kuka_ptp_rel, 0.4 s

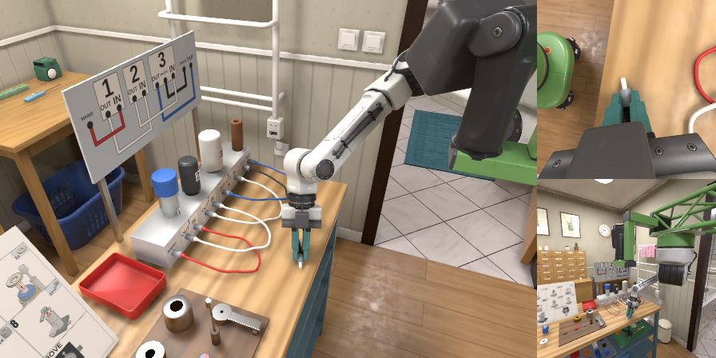R joints 65 86 -125 120 94 -47 -63, 691 -30 17, -15 42 -89, 94 33 0, 14. Torso joints 455. Base. Camera 519 604 712, 30 -75 -58, -93 -37 0

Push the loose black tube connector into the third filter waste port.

PTP_REL {A1 0.97, A2 2.19, A3 1.44, A4 1.43, A5 1.52, A6 0.53, A7 2.54}
GRIP(0.0)
SET_torso({t1 -1.0})
